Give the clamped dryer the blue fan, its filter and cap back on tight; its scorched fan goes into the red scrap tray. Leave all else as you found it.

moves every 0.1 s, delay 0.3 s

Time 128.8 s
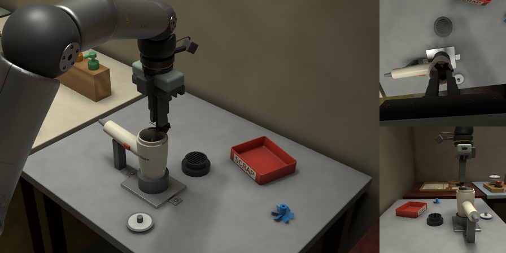C533 R490658494500600501569500428014e454576414

R544521514501505498500
R544522514501505498500
R543522514502505499500
R543524514502505499500
R542524514501504499500
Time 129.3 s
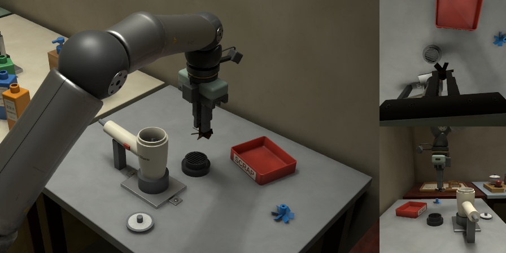C533 R515668502502600501563500422014e469591424

R542524514501504499500
R540524513501504499500
R534522511501504498500
R526517508501503498500
R514508505
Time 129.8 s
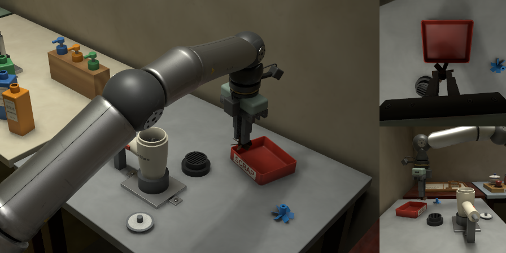C533 R540683509503600503555501417014e481615436

hold
hold
hold
R501510501
R502519501501500500500
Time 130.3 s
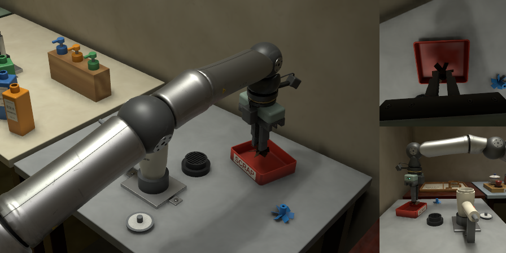C533 R545686511505600504554501416014e483625441

R502523502501500499500
R502518501
R501513501
R500508500
R500504500
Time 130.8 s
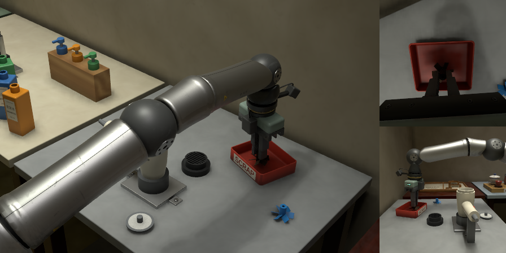C533 R546695512506600505554501416014e484627441

hold
hold
R500501500500500500516
hold
hold
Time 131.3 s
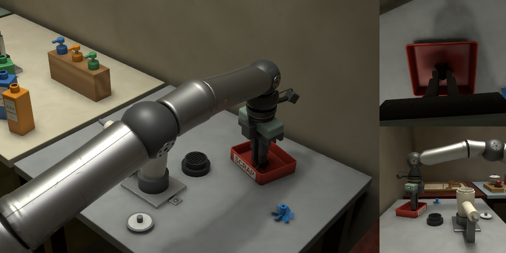C533 R546696512506600505554501416014e484628441

hold
R500493500
R500481500
R500475498
R501479494500502500500
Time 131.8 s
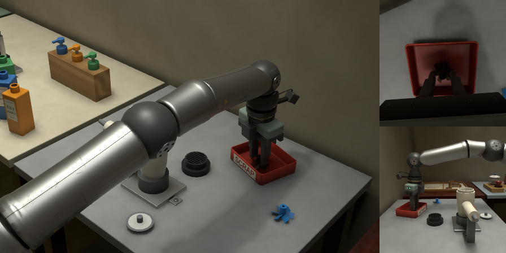C533 R546696512506600505554501416030e484628441

R503487483500503501506
R505493469499504502500
R507497459499506502500
R508500455499507502500
R508501452499506502500
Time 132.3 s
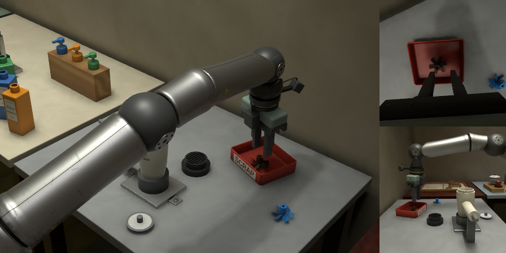C533 R548686502504600504549502413036e484619435

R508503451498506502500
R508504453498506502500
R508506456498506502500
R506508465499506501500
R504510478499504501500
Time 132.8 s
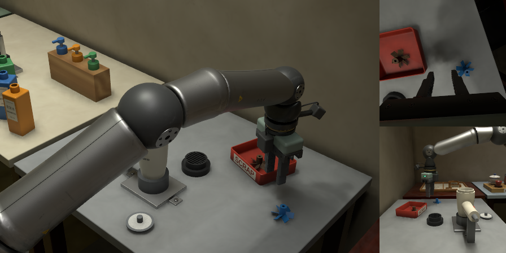C533 R552688476501600501538501408036e486606417

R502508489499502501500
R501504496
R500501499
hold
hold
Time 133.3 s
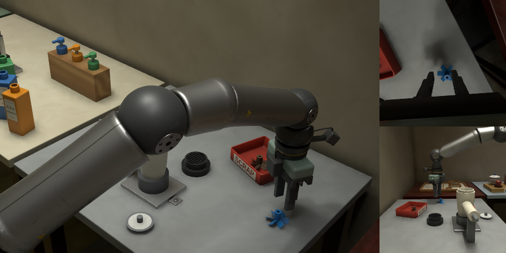C533 R554691467500600500533500406036e487605412

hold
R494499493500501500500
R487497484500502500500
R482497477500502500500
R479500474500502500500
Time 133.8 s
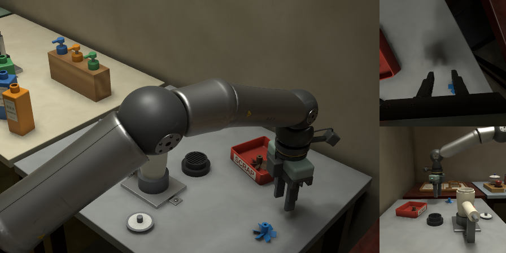C533 R553691466500600500533500405036e487603411

R481501476500502500500
R486501483
R493502492500501500500
R498501497
hold
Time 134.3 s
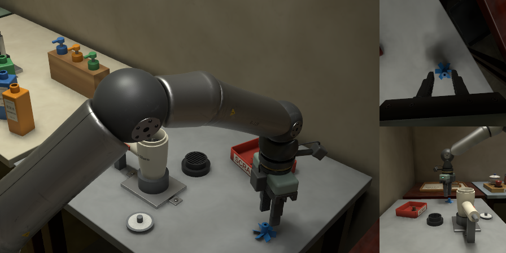C533 R543691454500600500529500404036e480592402

hold
R500508501
R499516502
R500517502
R500512501
R500506500
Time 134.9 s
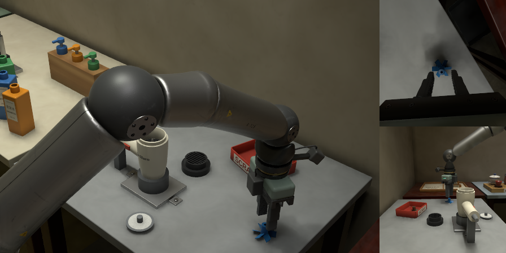C533 R542694453500600500529500404036e481593402

R500502500
hold
R500500500500500501473
hold
R500500500500500500500
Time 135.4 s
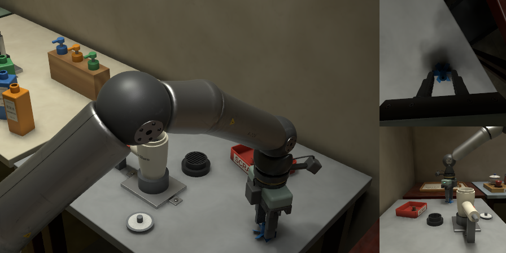C533 R542698454500600500529500404036e482594403

hold
hold
R500500500500500500494
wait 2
R498488501500499500500
R494475504500497500500
R484467510500495500500
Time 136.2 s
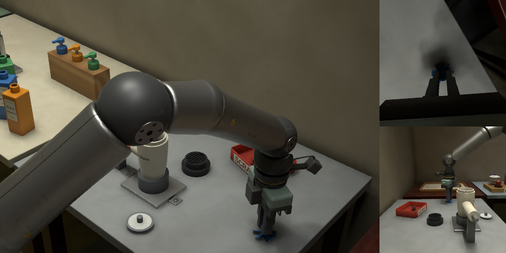C533 R542698454500600500529500404014e482595403

R474466516500494500500
R467467520500493500500
R465470522500492500500
R464472523500491501500
R463473524500491501500
